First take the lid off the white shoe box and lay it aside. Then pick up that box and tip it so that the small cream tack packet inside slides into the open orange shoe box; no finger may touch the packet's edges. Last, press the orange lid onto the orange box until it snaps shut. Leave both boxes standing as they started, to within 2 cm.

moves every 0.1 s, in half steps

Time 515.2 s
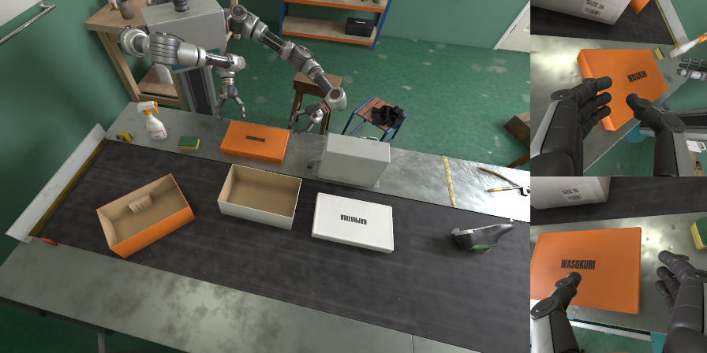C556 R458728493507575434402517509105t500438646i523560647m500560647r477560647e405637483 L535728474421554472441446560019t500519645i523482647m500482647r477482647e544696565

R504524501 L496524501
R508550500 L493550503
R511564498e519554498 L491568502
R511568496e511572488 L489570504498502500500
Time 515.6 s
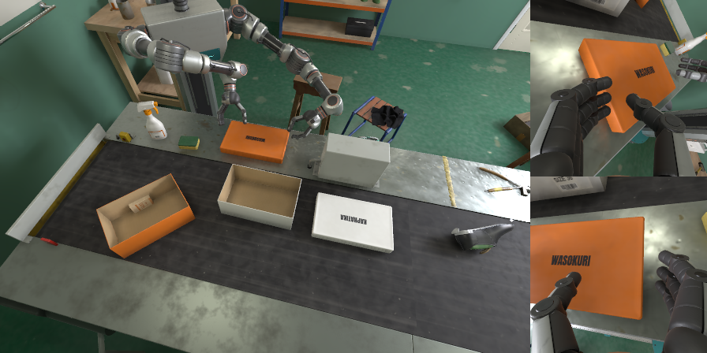C556 R459739492507575434402516509105t500438646i523560647m500560647r477560647e408644483 L534739475421554472442446560019t500519645i523482647m500482647r477482647e542700565

R509562498502500500500e508570490 L487562503
R508550500e506558493 L489550504
R513534499e501544494 L487534503
R515520497e501536496 L487520505
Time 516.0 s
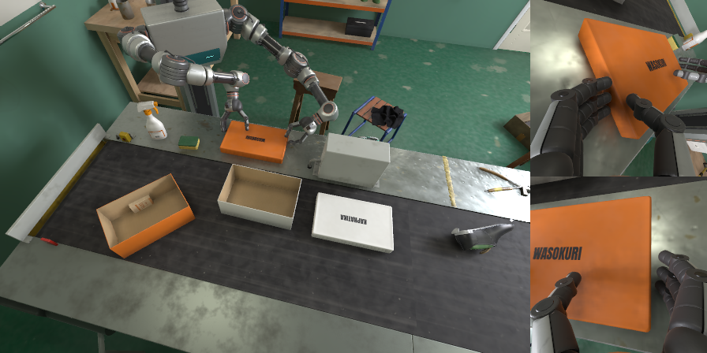C556 R462748492506575434402516509105t500438646i523560647m500560647r477560647e409657482 L531749475421554472442446561019t500519645i523482647m500482647r477482647e540705565

R513506497 L489506504
R508502500 L491500502
R506500499 L491500502
R507500497 L494500501
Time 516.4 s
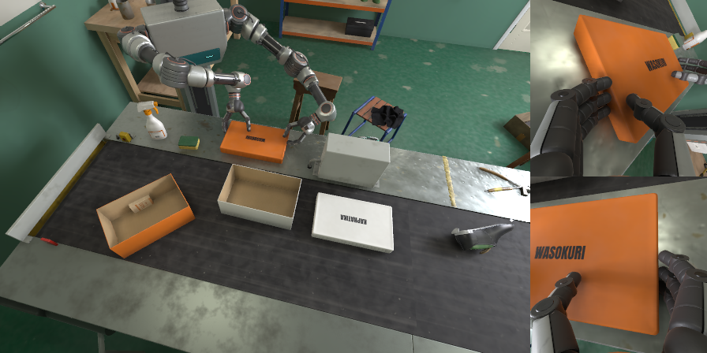C556 R464749492506575434402516509106t500438646i523560647m500561647r477561647e409660482 L529749476421554472442446561019t500519645i523482647m500482647r477482647e540705567

R507500497 L494500501
R509498498 L491500502
R506492499t500500499i500499500 L491494502
R504482499m500495500r500495500 L494486501
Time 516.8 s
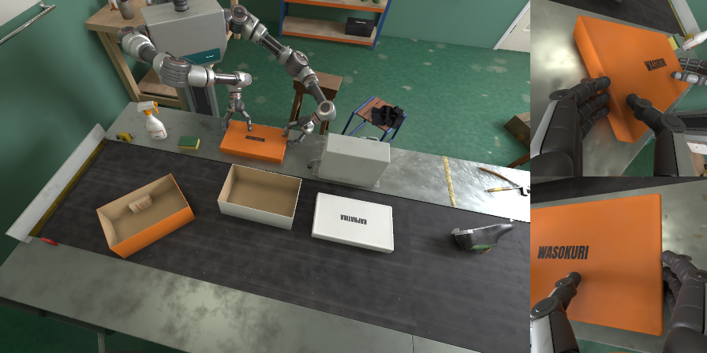C556 R465748491506575434402516509109t500438645i523563646m500565646r477565646e410660482 L528748476421554472441446561021t500519645i523480647m500480647r477480647e541706568

R502472498i500497500 L494472499r500502499
R502462498m500493501r500493501 L496462501i500503499m500503499
R502450498t500499500i500496500m500492501r500492501 L496450501i500504499r500503499
R502440498m500492502r500492502 L494442501m500504499
